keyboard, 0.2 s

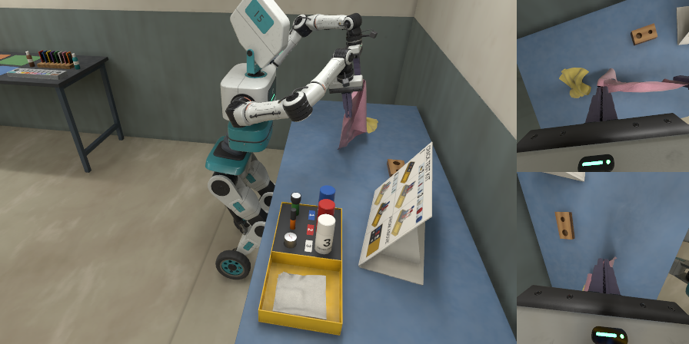R 377 651 1371, 23 97 10, -93 20 30, 2. L 458 581 1584, 23 97 -8, -34 1 -94, 2. Base. Camera 888, -1 57 82, 100 1 0

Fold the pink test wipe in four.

R> d18 r15 s8 k2 q2 l1 x2 L> d10 r1 s1 k1 q2 l1
